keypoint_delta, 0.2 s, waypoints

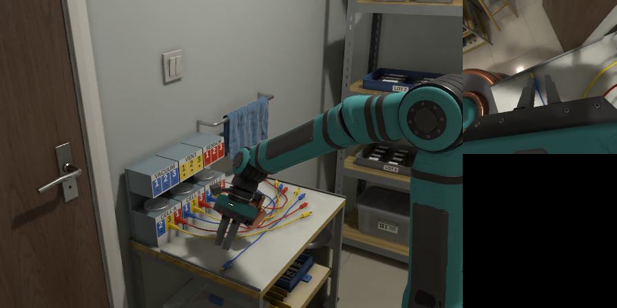R -40 704 1059, -37 85 -38, -71 0 70, 20. Base. Camera 769, -1 39 92, 100 2 0

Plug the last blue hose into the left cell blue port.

R505519496520501493511501483 B500500500
